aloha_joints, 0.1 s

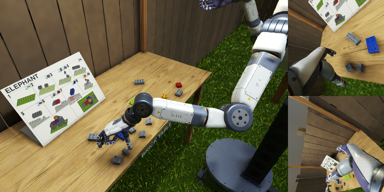R joints 33 33 -10 133 -120 66 -62, 498 -83 482, 16 98 7, 90 -12 -41, 96, tips 15 -12 123, 21 106 124, 4 106 125, -13 107 122, -28 104 102. L joints -8 47 39 76 29 -61 -5, 365 778 101, -16 24 -96, -82 -57 -1, 96, tips 15 12 123, 23 -106 124, 6 -106 125, -10 -40 66, -22 -39 60. Torso joints 753. Base. Camera -49 1059 735, 53 -58 -62, -73 -68 0
[-0.145, 0.827, 0.673, 1.324, 0.500, -1.072, -0.093, 1.00, 0.015, 0.012, 0.123, 0.023, -0.106, 0.124, 0.006, -0.106, 0.125, -0.010, -0.040, 0.066, -0.022, -0.039, 0.060, 0.569, 0.574, -0.173, 2.326, -2.097, 1.152, -1.090, 1.00, 0.015, -0.012, 0.123, 0.021, 0.106, 0.124, 0.004, 0.106, 0.125, -0.013, 0.107, 0.122, -0.028, 0.104, 0.102, 0.753, 0.000, 0.000, 0.000]

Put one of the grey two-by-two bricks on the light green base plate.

[-0.154, 0.836, 0.679, 1.306, 0.514, -1.063, -0.119, 1.00, 0.015, 0.012, 0.123, 0.023, -0.106, 0.124, 0.006, -0.106, 0.125, -0.010, -0.040, 0.066, -0.021, -0.040, 0.060, 0.568, 0.574, -0.173, 2.325, -2.097, 1.151, -1.091, 1.00, 0.015, -0.012, 0.123, 0.021, 0.106, 0.124, 0.004, 0.106, 0.125, -0.013, 0.107, 0.122, -0.028, 0.104, 0.102, 0.753, 0.000, 0.000, 0.000]
